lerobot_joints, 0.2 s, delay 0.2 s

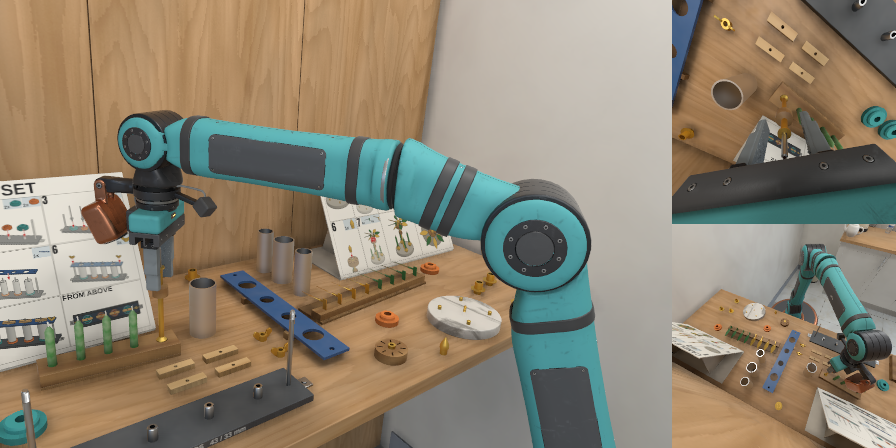R joints -22 14 76 0 90 -14, 748 273 144, -1 0 -100, -59 81 0, 44. Camera 56 700 517, 59 -74 -32, -77 -64 8
{"j1.pos": -21.6, "j2.pos": 14.1, "j3.pos": 75.9, "j4.pos": 0.1, "j5.pos": 90.1, "j6.pos": -14.4, "grip.pos": 40}

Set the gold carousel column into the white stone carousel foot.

{"j1.pos": -21.7, "j2.pos": 13.9, "j3.pos": 78.0, "j4.pos": 0.1, "j5.pos": 88.0, "j6.pos": -14.4, "grip.pos": 40}
